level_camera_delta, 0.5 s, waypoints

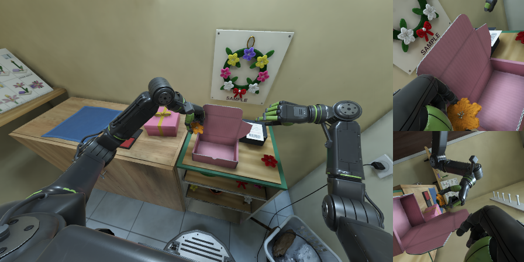R 267 347 395, -52 70 50, -85 -49 -19, 30, tips 15 15 124, 15 78 126, 6 43 74, -10 40 66, -21 39 60. L -1 385 400, 8 99 -8, -74 1 -67, 23, tips 16 -19 124, 15 -69 125, 6 -45 63, -10 -43 56, -22 -41 51. Base. Camera 1346, 0 71 70, 100 0 0

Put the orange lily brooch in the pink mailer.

R501500500500500500501t500500500i500500500m500500500r500500500l500500501 L560562482507486507485t501490498i501510498m500501500r500500500l501501501 B500500500
